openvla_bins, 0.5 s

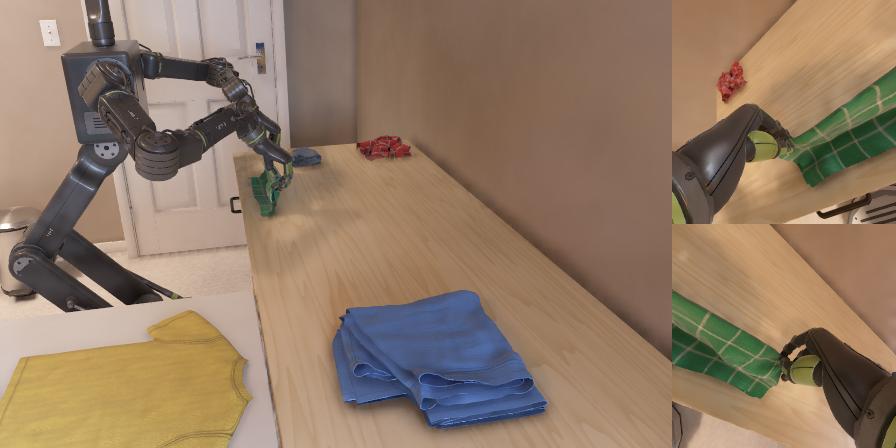R -167 -111 1601, -7 92 39, 98 -2 21, 0, tips 22 61 117, 20 73 125, 4 40 121, -13 56 122, -28 58 110. L -219 -226 1854, -8 91 40, -97 2 -23, 0, tips 17 -42 126, 22 -56 127, 5 -52 127, -13 -47 122, -28 -49 109. Base. Camera 1423, -2 -91 -41

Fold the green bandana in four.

142 142 137 124 120 144 0 128 128 128 128 128 128 128 128 128 128 128 128 128 128 128 148 143 140 123 121 144 0 128 128 128 128 128 128 128 128 128 128 128 128 128 128 128 128 128 128
